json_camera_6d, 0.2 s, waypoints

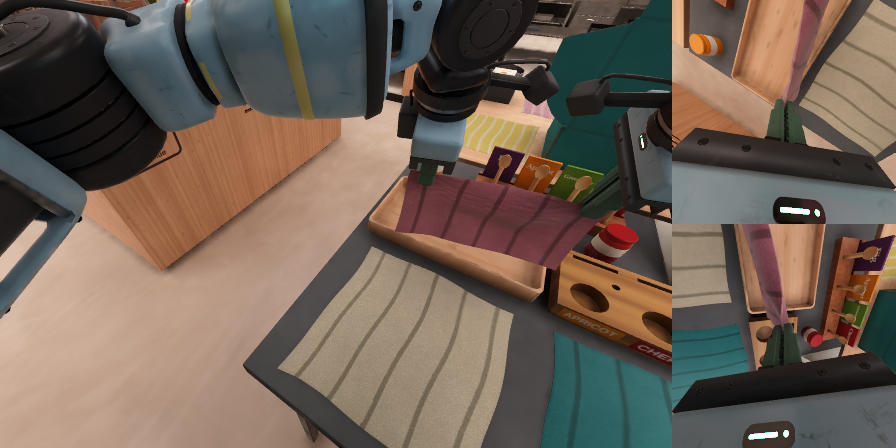R 320 -23 344, 14 45 88, 30 -87 40, 3. L 130 -71 394, 13 46 88, -30 86 -41, 3. Base. Head 8 45. Camera 407, 0 -71 -71
{"right": {"position": [0.320, -0.023, 0.344], "rotation": [-0.944, -0.212, 0.253, 0.302, -0.867, 0.397], "gripper": 0.003}, "left": {"position": [0.130, -0.071, 0.394], "rotation": [0.946, 0.204, -0.252, -0.296, 0.862, -0.412], "gripper": 0.003}, "base": [0.000, 0.000, 0.000], "head": [0.141, 0.787]}

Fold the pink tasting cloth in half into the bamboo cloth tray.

{"right": {"position": [0.328, -0.039, 0.360], "rotation": [-0.927, -0.246, 0.282, 0.331, -0.891, 0.312], "gripper": 0.000}, "left": {"position": [0.141, -0.094, 0.417], "rotation": [0.928, 0.237, -0.286, -0.327, 0.887, -0.327], "gripper": 0.000}, "base": [0.000, 0.000, 0.000], "head": [0.141, 0.787]}
